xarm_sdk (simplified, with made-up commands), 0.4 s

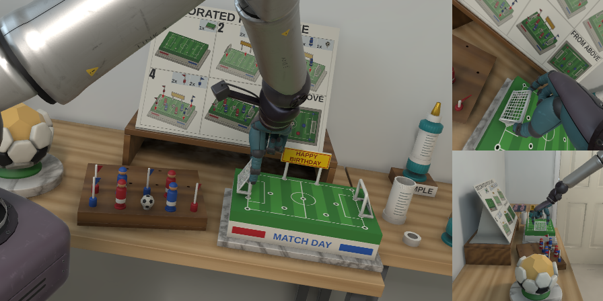R 608 -184 123, 0 1 -100, 96 29 0, 45, tips 15 6 124, 15 86 126, 7 45 62, -10 43 56, -22 41 51. Camera -269 -376 540, 88 25 -40, 34 -93 15
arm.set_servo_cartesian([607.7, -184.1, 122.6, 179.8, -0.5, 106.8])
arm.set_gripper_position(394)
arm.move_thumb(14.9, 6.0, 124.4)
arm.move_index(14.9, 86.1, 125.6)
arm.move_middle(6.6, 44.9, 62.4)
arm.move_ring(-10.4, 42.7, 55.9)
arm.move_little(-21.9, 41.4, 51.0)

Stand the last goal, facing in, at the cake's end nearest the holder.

arm.set_servo_cartesian([607.9, -184.0, 112.5, 179.8, -0.5, 106.7])
arm.set_gripper_position(260)
arm.move_thumb(14.2, 18.9, 124.4)
arm.move_index(15.6, 74.3, 125.4)
arm.move_middle(6.6, 45.0, 62.4)
arm.move_ring(-10.6, 42.8, 55.7)
arm.move_little(-21.4, 41.4, 50.9)
